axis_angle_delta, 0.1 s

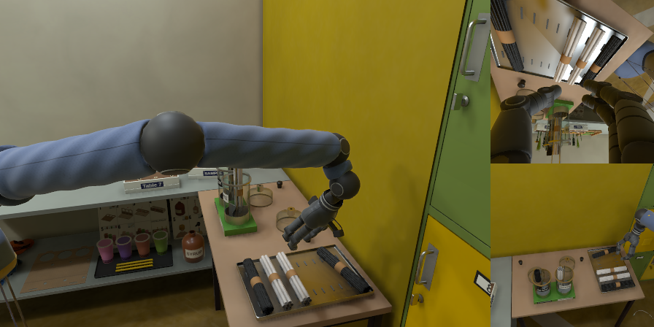R 526 -942 956, 19 46 -87, -84 54 10, 38, tips 0 -31 177, 15 30 178, -15 29 178. Base. Camera -382 -1161 1603, 84 37 -39, 39 -92 -2

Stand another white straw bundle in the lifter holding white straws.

position: -2.4 -2.8 -4.9; rotation: 0.38 0.13 -0.92 11.4; thumb: 0.0 0.0 0.0; index: 0.0 0.0 0.0; middle: 0.0 0.0 0.0
base: 0.0 0.0 0.0
